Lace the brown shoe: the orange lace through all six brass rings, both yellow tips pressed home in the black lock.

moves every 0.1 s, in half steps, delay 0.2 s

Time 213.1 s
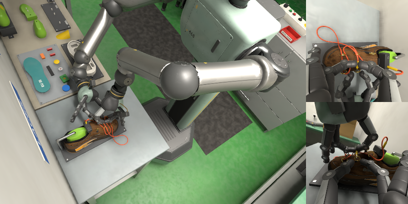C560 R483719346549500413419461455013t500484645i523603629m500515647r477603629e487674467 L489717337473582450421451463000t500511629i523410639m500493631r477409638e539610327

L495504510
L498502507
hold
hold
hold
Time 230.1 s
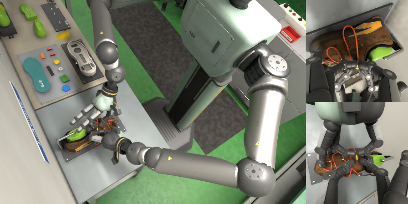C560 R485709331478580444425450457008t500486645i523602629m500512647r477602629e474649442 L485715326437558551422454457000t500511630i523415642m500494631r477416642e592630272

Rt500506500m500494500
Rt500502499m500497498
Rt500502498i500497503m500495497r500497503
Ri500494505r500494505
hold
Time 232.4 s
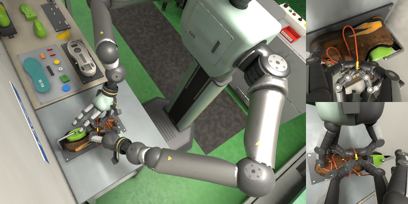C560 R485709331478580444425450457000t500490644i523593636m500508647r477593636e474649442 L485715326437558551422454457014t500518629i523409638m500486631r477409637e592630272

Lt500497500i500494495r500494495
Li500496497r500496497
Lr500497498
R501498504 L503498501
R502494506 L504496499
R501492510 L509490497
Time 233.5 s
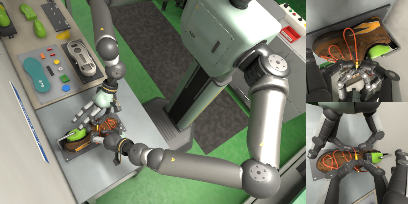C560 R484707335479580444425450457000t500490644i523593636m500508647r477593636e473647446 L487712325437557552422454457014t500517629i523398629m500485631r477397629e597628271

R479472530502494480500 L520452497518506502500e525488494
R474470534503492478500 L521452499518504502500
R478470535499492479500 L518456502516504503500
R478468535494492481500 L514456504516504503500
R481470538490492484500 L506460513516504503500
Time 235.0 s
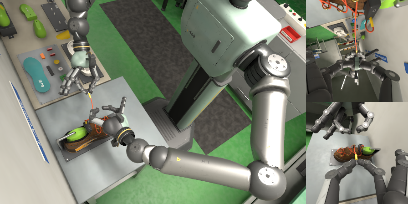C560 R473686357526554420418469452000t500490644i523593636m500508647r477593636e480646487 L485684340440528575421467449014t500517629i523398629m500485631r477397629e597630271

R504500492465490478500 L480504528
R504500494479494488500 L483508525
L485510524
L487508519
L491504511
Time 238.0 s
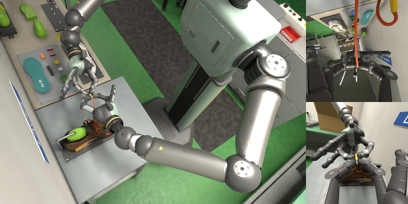C560 R474685355542520411416471454000t500490644i523593636m500508647r477593636e483655487 L476686351441524577420469448002t500512629i523404635m500493631r477404635e587635275

hold
Li500504502
hold
hold
Li500505503
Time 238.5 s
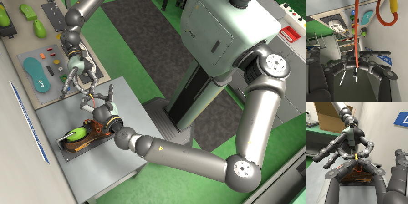C560 R474685355542520411416471454000t500490644i523593636m500508647r477593636e483655487 L476686351441524577420469448002t500512629i523411639m500493631r477411640e587635275

hold
hold
Rt500501500m500498499
Rt500499500m500499500
Rm500501500
hold
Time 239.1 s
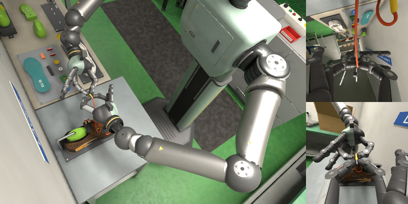C560 R474685355542520411416471454001t500490644i523593636m500508647r477593636e483655487 L476686351441524577420469448002t500512629i523416642m500493631r477411640e587635275

Rt500498500m500501500
Rm500501500
Rt500494500m500505500
Rt500497500m500504500
hold
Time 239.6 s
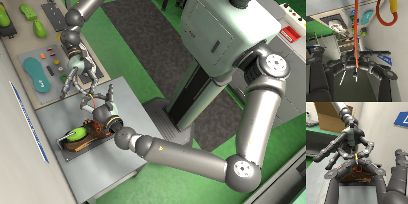C560 R474685355542520411416471454004t500488644i523593636m500510647r477593636e483655487 L476686351441524577420469448002t500512629i523416642m500493631r477411640e587635275

Rt500499500i500504497m500502500r500504497
Ri500507495r500507495
Rt500499500i500508494r500508494
R501498502 L504498499
R500498506i500503497r500503497 L505498496
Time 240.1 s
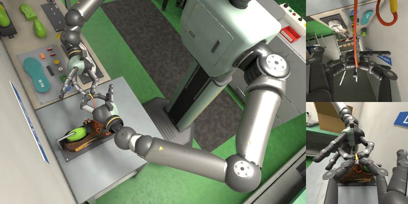C560 R474685355542520411416471454012t500485644i523599632m500514647r477599632e483655487 L476686351441524577420469448002t500512629i523416642m500493631r477411640e587635275

R495502510499502498500i500502498r500502498 L505498490494498496500
R487506511498504494500 L507496483485496486500
R479516507498510488500 L505496477472494474500
R477530499496516480500 L503498472462492462500
R481540494495518479500 L500498468456490458500e457394523
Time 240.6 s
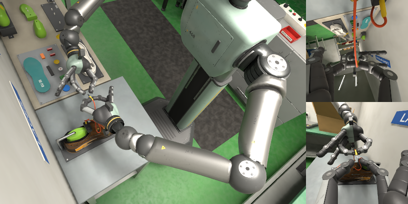C560 R470687357539517410413474457012t500485644i523602629m500514647r477602629e484656488 L477686347442538572419472449002t500512629i523416642m500493631r477411640e587627274

R492544490496516480500 L500498468454490456500
R501546485497514484500 L499496466451490455500
R505544484497512486500 L500500468452490453500
R508538487498510488500 L498500469452490453500
R508528491497508492500 L498502469453492455500
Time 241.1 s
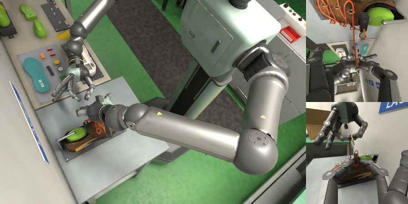C560 R468699353528508404405489471012t500485644i523602629m500514647r477602629e489667486 L477688337462583541414485451002t500512629i523416642m500493631r477411640e573601285

R504516494499504496500 L499506471454492456500
L498514475457490460500
L499524477463492466500
L499534479470494472500
L502538482478496478500e442550579
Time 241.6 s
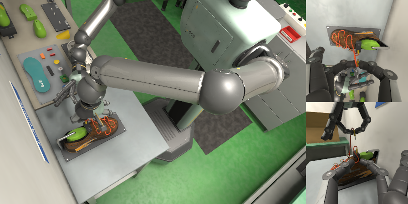C560 R468703352526506403404493474012t500485644i523602629m500514647r477602629e491671485 L476691328496600501415497447002t500512629i523416642m500493631r477411640e550591314

L502536489485498486500e457556553
L504528492491498492500e474544530
L503518497
L504508501
hold
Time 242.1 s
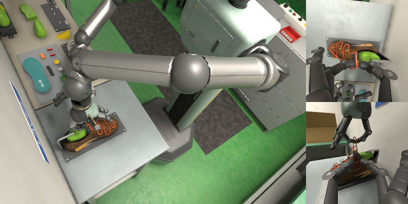C560 R468703352526506404404493474012t500485644i523602629m500514647r477602629e491670485 L476699325508599489417501445002t500512629i523416642m500493631r477411640e542600325

hold
hold
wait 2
L506502500501500497500
L507504502504500494500
L509506501506500494500
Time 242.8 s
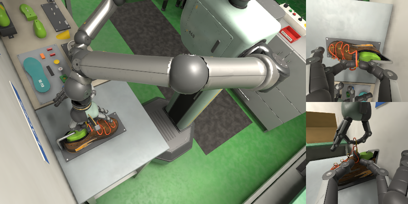C560 R468703352526506404404493474012t500485644i523602629m500514647r477602629e491670485 L476700325509599489416501445002t500512629i523416642m500493631r477411640e541601326

L508506499504500494500
L508504499503500497500
L504502501
L504504501
L504506501
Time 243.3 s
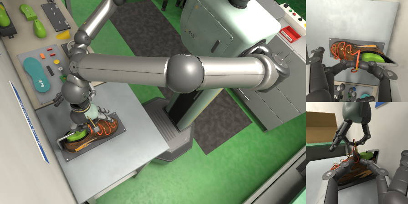C560 R468703352526506404404493474012t500485644i523602629m500514647r477602629e491670485 L477701325513599493417507445002t500512629i523416642m500493631r477411640e540603327

L504506499
L504506499
L504506501
L504504501
hold
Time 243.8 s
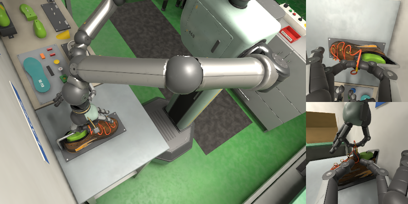C560 R468703352526506404404493474012t500485644i523602629m500514647r477602629e491670485 L477703325513599493417507445002t500512628i523416642m500493631r477411640e540605327

hold
hold
Lt500494497i500498499m500512493r500495497
Lt500488493m500520485
Lt500482488i500501500m500527476r500497498
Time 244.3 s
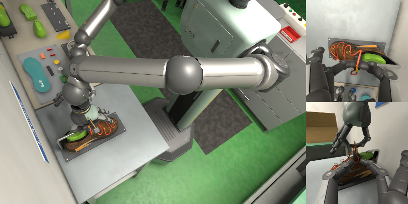C560 R468703352526506404404493474012t500485644i523602629m500514647r477602629e491670485 L477704325513599493417507445001t500512628i523415642m500493630r477411640e540605327

Li500503502r500501500
L504504499i500505502r500503502
L506508498i500505503m500528476r500503502
L506512498i500504502r500506504
L504516499
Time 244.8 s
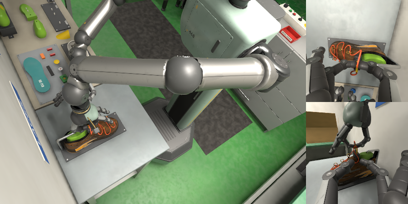C560 R468703352526506404404493474012t500485644i523602629m500514647r477602629e491670485 L477704325513599493417507445000t500511628i523419644m500493630r477410639e540605327

L504516499i500502501r500503502
L506518500
L506522498
L504524499
hold
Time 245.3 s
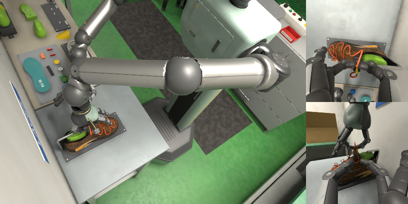C560 R468703352526506404404493474012t500485644i523602629m500514647r477602629e491670484 L477706325512599493417506445000t500511628i523421645m500493630r477414642e539607327

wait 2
Lt500484489i500501500m500527479
Lt500487492i500502501m500522484r500501500
L504512501t500490495i500503501m500518489r500501501
L504508501t500494497m500512493r500502501
L504502501t500496499i500501500m500510496r500503501
L504498501t500497499m500508496r500500499
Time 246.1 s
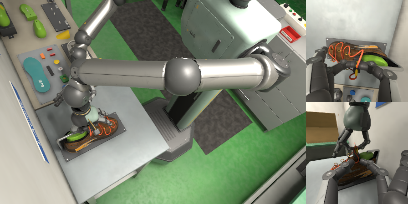C560 R468703352526506404404493474012t500485644i523602629m500514647r477602629e491671484 L477707325512599492417506445001t500511627i523424646m500492630r477414642e539607327

L504496501i500498499m500507497r500501500
L504494501t500498500i500496498m500506498r500502501
L504494501i500494497m500505498r500502501
Lt500498499i500492496r500498499
Lt500498499i500492496m500504498r500495497
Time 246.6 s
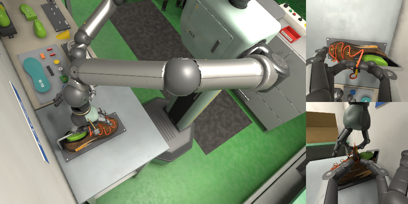C560 R468703352526506404404493474012t500485644i523602629m500514647r477602629e491670485 L477706325513599493417507445001t500511629i523422645m500492631r477418643e539606327

Li500492496r500493496
Li500493496r500494496
Li500494497r500494497
Lt500499499i500495497r500495497
hold
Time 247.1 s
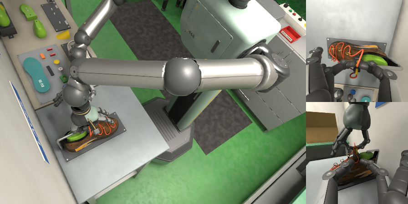C560 R468703352526506404404493474012t500485644i523602629m500514647r477602629e491670485 L477706325513599493417507445002t500512629i523411639m500492631r477411640e540606327

L506498500i500498498r500495496
Lm500503498
Li500498499
hold
hold
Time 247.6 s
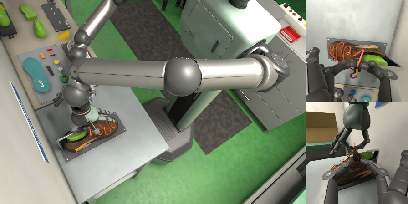C560 R468703352526506404404493474012t500485644i523602629m500514647r477602629e491670485 L477706325513599493417507445002t500513629i523407636m500493631r477407637e540606327

Rt500496501m500503500 Lt500499499m500501499r500498499
Rt500493501m500507500 Lt500499500m500500501r500501500
Rt500489501m500510500 Lt500501500i500500499m500499500
Rt500488500m500512500 Li500499499
Rt500488500m500511500 Lt500502500i500501500m500499499
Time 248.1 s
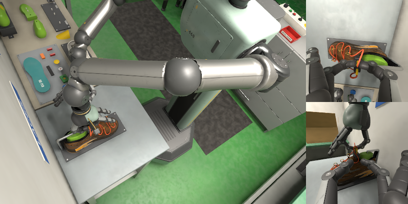C560 R468703352526506404404493474022t500480645i523602629m500520647r477602629e491670485 L477706325513599493417507445003t500513629i523406636m500492632r477406636e540606327

Lt500502500m500498500r500498499
Lt500506500i500501500m500495500
Lt500508500i500495497m500490500r500496497
Lt500511500i500493495m500488499r500495496
Lt500511500i500493495m500487499r500494495
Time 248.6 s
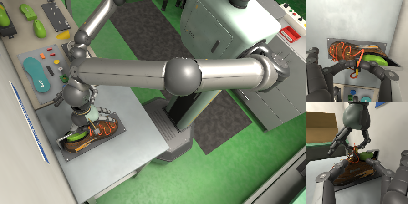C560 R468703352526506404404493474045t500468645i523602629m500530647r477602629e491670485 L477706325513599493417507445013t500518629i523406636m500487631r477404635e540606327

Lt500512500i500496497m500488499
Lt500510500i500496496m500490500
Lt500506500i500497497r500498498
Li500497497
Li500496496
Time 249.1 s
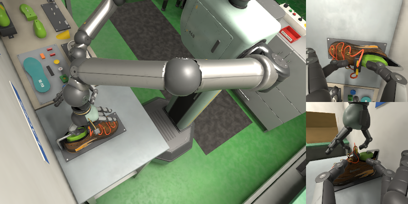C560 R468703352526506404404493474045t500468645i523602629m500531647r477602629e491670485 L477706325513599493417507445042t500532629i523400632m500471631r477398630e540606327

hold
R503496503 L504494499
R505492509 L504490499
R507482521 L504482501
R509474533 L504472501
R510468541e503470541 L504466501
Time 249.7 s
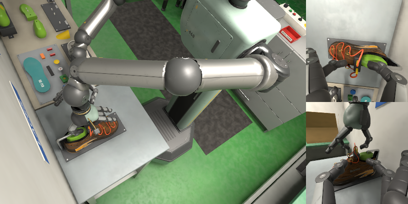C560 R469702353526506404404493474045t500468645i523602629m500531647r477602629e491669487 L477705325513599493417507445045t500533629i523400632m500470631r477397629e540605327

R513466544 L506464500
R513464546 L510462499
R513466546 L516458497
R513464546 L528454497
R513464546 L541450497
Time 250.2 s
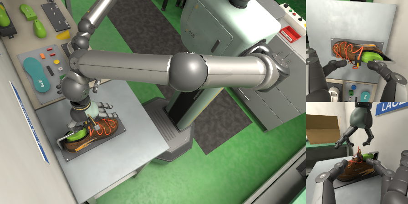C560 R471694365525506403404493474045t500468645i523602629m500531647r477602629e494661500 L478695325513599493417507445045t500533629i523400632m500470631r477397629e542598326

R513464544 L551448495
R512466542 L558450495
R510472535 L567456492
R508480523 L579464490e553452457
R506488513 L589470487e560448459
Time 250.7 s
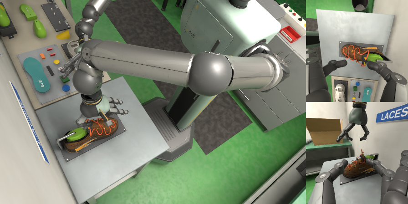C560 R473685377525506403404493474045t500468645i523602629m500531647r477602629e497651510 L490683324512599492417506445045t500533629i523400632m500470631r477397629e553586314

L595474487e564460453
L597478486e566472450
L592480486
L576482487
L554488492
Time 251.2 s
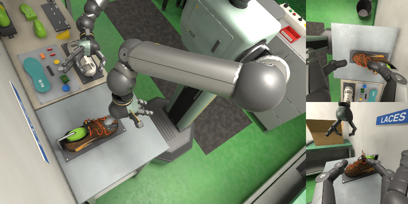C560 R474683379525506404404493474045t500468645i523602629m500531647r477602629e498649512 L514675321512599492417506445045t500533629i523400632m500470631r477397629e572575300

L530492496
hold
hold
hold
hold
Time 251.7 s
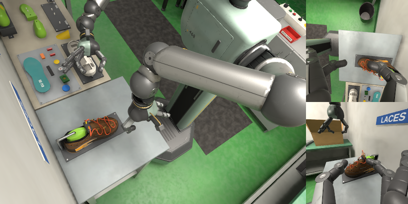C560 R474683380526506404404493474045t500468645i523602629m500531647r477602629e498649512 L523673320513599493417507445045t500533629i523400632m500470631r477397629e578574296

hold
hold
hold
hold
hold
